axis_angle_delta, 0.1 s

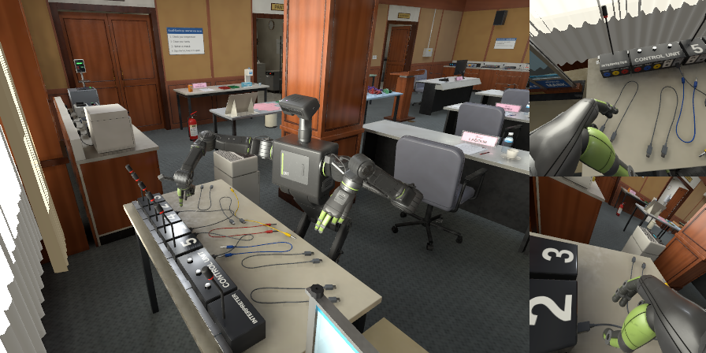R 443 -449 892, 7 -16 -98, -75 -66 6, 44, tips 15 17 125, 24 76 125, 6 77 125, -10 41 65, -22 39 60. L 380 344 1078, -33 -36 -87, -93 -1 36, 96, tips 15 12 123, 23 -106 124, 6 -106 125, -10 -40 66, -21 -39 60. Base. Camera 1225 779 1642, -69 -60 -40, -65 76 0

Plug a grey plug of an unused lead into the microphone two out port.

right position: -1.9 0.3 0.2; rotation: -0.01 -0.02 -1.00 19.5; gripper: 4.4; thumb: 0.0 0.0 0.0; index: 0.0 0.0 0.0; middle: 0.1 0.1 0.1; ring: 0.0 0.0 0.1; little: 0.0 0.0 0.0
left position: 0.0 0.0 0.0; thumb: 0.0 0.0 0.0; index: -0.1 0.0 0.0; middle: 0.0 0.0 0.0; ring: 0.0 0.0 0.0; little: 0.0 0.0 0.0
base: 0.0 0.0 0.0
